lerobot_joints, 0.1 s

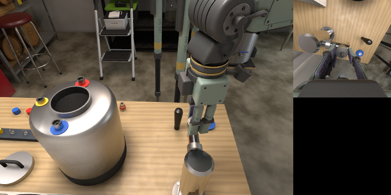R joints 5 117 88 89 63 92 -165, 542 -422 207, 0 0 -100, -94 34 0, 33. Torso joints 619. Base. Camera 744 -640 553, -66 31 -69, 46 89 -4
{"j1.pos": 4.8, "j2.pos": 117.1, "j3.pos": 87.8, "j4.pos": 89.1, "j5.pos": 62.8, "j6.pos": 92.4, "j7.pos": -165.2, "grip.pos": 27, "t1.pos": 619.0, "forward.pos": 0.0, "left.pos": 0.0, "turn_left.pos": 0.0}

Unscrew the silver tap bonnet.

{"j1.pos": 4.8, "j2.pos": 116.7, "j3.pos": 87.5, "j4.pos": 89.1, "j5.pos": 63.2, "j6.pos": 92.7, "j7.pos": -162.4, "grip.pos": 40, "t1.pos": 619.1, "forward.pos": -0.1, "left.pos": 0.0, "turn_left.pos": 0.0}
